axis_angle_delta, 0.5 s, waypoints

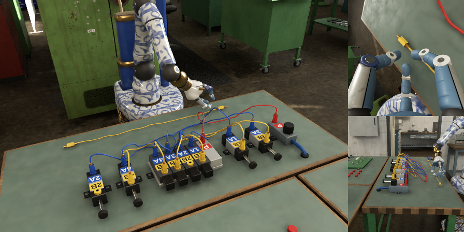R 379 201 57, 1 72 -70, 0 -70 -72, 22, tips 0 -19 147, 16 10 146, -16 10 146. Base. Camera 1383 -368 701, -79 31 -53, 39 92 -3

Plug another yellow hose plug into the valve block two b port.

position: 0.0 3.8 -3.0; rotation: -0.04 -0.31 -0.95 0.5; gripper: 2.1; thumb: 0.0 0.0 0.0; index: 0.0 0.0 0.0; middle: 0.0 0.0 0.0
base: 0.0 0.0 0.0
